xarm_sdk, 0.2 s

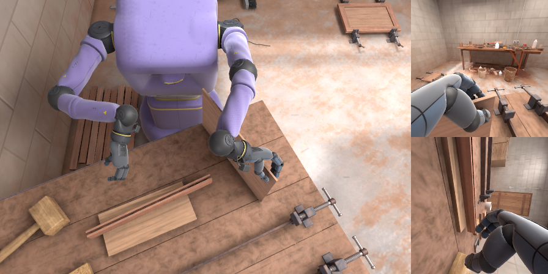R 694 -185 134, 31 -70 -65, 91 41 -1, 45, tips 17 10 105, 26 70 106, 7 70 106. L 761 330 240, 53 35 -77, 53 -85 -2, 14, tips 18 -23 104, 26 -53 106, 7 -53 106. Camera 1033 121 1079, -43 2 -90, 3 100 1
right.set_servo_cartesian([694.3, -184.5, 134.5, -178.9, 49.7, 115.3])
right.set_gripper_position(461)
right.move_thumb(17.1, 10.1, 105.5)
right.move_index(26.3, 70.5, 106.3)
right.move_middle(7.2, 70.5, 106.3)
left.set_servo_cartesian([760.7, 329.6, 239.9, -178.7, -39.6, 30.9])
left.set_gripper_position(148)
left.move_thumb(17.6, -23.5, 104.5)
left.move_index(26.3, -53.4, 105.8)
left.move_middle(7.2, -53.4, 105.8)

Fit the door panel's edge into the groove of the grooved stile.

right.set_servo_cartesian([694.3, -184.5, 134.5, -178.8, 49.7, 115.3])
right.set_gripper_position(463)
right.move_thumb(17.2, 10.1, 105.5)
right.move_index(26.3, 71.0, 106.2)
left.set_servo_cartesian([760.8, 329.7, 240.1, -178.7, -39.6, 30.9])
left.set_gripper_position(317)
left.move_thumb(16.5, -17.4, 105.5)
left.move_index(26.3, -62.8, 106.8)
left.move_middle(7.2, -63.2, 105.9)
